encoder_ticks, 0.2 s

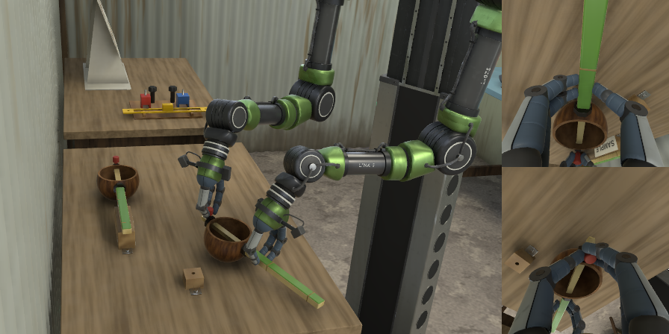R joints -3 -1 103 10 -68 156, 507 -193 100, -5 -11 -99, -90 -42 9, 1, tips 0 -8 143, 12 4 144, -12 16 146. L joints -30 3 90 -16 -54 -142, 503 -16 57, 1 -15 -99, 100 -1 1, 15, tips 0 17 144, 12 -15 146, -12 -15 145. Torso joints 729. Base. Camera 1388 734 798, -68 -61 -41, -69 72 7
2010,2034,3220,2158,1276,3822,1,0,-8,143,12,4,144,-12,16,146,1703,2085,3067,1864,1433,431,15,0,17,144,12,-15,146,-12,-15,145,729,0,0,2048

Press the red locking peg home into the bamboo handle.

1972,2037,3229,2096,1268,3853,0,0,6,136,12,-2,141,-12,0,140,1738,2066,3071,1934,1481,403,1,0,-13,129,12,10,134,-12,13,130,729,0,0,2048
